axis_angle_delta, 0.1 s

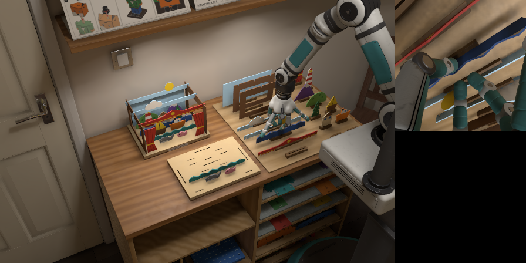R 494 124 89, 0 1 -100, 100 0 0, 20, tips 0 -18 147, 111 -36 131, 11 14 147, -10 14 146, -113 -37 129. Base. Camera -556 977 1213, 69 -31 -66, -44 -90 -3

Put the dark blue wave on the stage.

position: 0.4 -1.5 -1.2; rotation: -0.82 -0.57 -0.08 0.4; gripper: 2.0; thumb: 0.0 0.0 0.0; index: 0.3 -0.1 -0.3; middle: 0.0 0.0 0.0; ring: 0.0 0.0 0.0; little: 0.0 0.0 0.0
base: 0.0 0.0 0.0
